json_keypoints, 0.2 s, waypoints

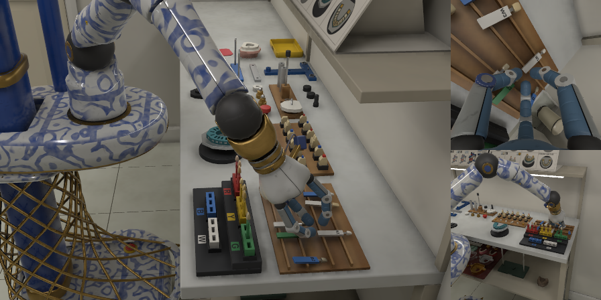R 500 -475 42, 54 -7 -84, 31 -91 27, 15, tips 0 -15 147, 14 8 147, -13 7 147. Base. Camera 285 -1126 596, 8 85 -52, 100 -8 0
{"arm": {"points": [434.9, -466.6, 143.0, 494.3, -458.7, 37.5, 505.2, -490.6, 47.1], "thumb": [0.0, -15.2, 146.7], "index": [13.8, 8.0, 146.9], "middle": [-13.5, 7.5, 146.8]}, "base": [0.0, 0.0, 0.000]}

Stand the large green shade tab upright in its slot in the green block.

{"arm": {"points": [434.2, -466.5, 141.8, 493.4, -458.7, 36.2, 504.4, -490.7, 45.8], "thumb": [0.0, -16.0, 146.8], "index": [14.3, 8.1, 146.9], "middle": [-14.0, 7.9, 146.8]}}
